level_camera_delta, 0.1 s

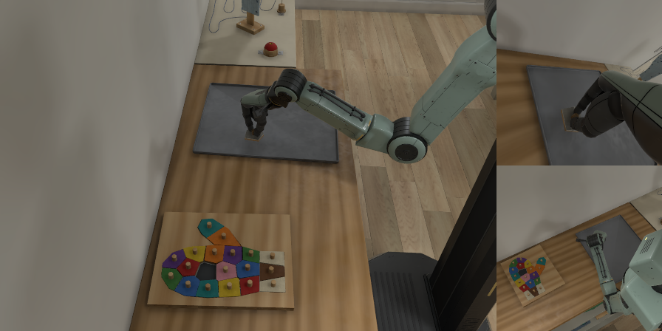R 26 977 1166, -1 100 3, -59 -3 81, 1, tips 19 41 148, 21 69 151, 8 52 86, -13 48 76. Base. Camera 1046, 1 70 72, 100 -1 0

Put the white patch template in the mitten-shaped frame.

R486501437499472500499t500503499i500497499m500500500r500500500 B500500500
